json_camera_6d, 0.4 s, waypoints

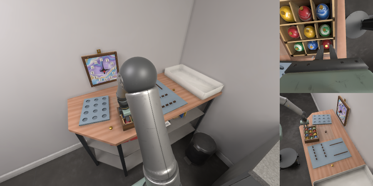R -89 180 772, 4 78 63, 37 57 -73, 19. Camera 703, 0 -78 -62
{"arm": {"position": [-0.089, 0.180, 0.772], "rotation": [0.930, -0.262, 0.260, 0.366, 0.573, -0.733], "gripper": 0.019}}

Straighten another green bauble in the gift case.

{"arm": {"position": [-0.049, 0.163, 0.781], "rotation": [0.925, -0.142, 0.353, 0.368, 0.566, -0.738], "gripper": 0.019}}
